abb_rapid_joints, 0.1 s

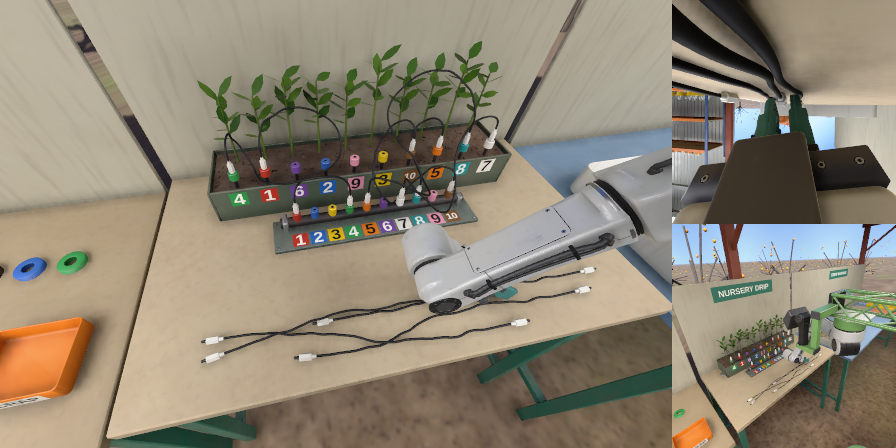R joints 42 91 -140 114 69 -100 -9, 709 -206 22, -17 -81 -56, 98 -9 -17, 16. Torso joints 460. Base. Head -12 50. Camera 518 179 537, 63 -13 -77, -21 -98 0
MoveAbsJ [41.8,90.7,-140.4,114.1,68.7,-100.5,-8.5], vmax, fine, tool0;
g_MoveTo 15.9;
Set_torso [460.3];
Set_base [0.0,0.0,0.0];
Set_head [-11.9,50.0];

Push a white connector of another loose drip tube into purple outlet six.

MoveAbsJ [42.3,90.5,-140.9,115.4,65.5,-100.3,-4.5], vmax, fine, tool0;
g_MoveTo 16.1;
Set_base [0.1,0.0,0.0];
